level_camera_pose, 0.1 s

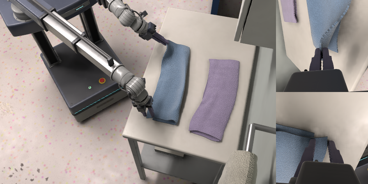R -68 1289 625, 15 99 -3, -97 16 18, 26. L 25 1223 976, 70 71 -6, -71 70 2, 3. Camera 2105, -8 86 50, 100 9 0
R483822406515599497403516518026 L506806494570571494429570502003

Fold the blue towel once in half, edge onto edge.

R484823406510599498402511518021 L506806494570571494429571502000
